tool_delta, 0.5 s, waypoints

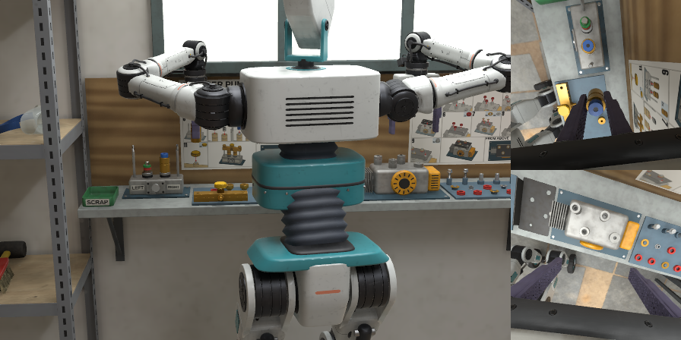R 476 410 2115, 0 100 0, 98 0 19, 128. L -190 437 2203, -1 100 0, -5 0 100, 32. Base. Camera 631, 0 25 97, 100 1 0

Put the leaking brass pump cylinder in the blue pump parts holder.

R500500500 L486500608500499500468 B500500500
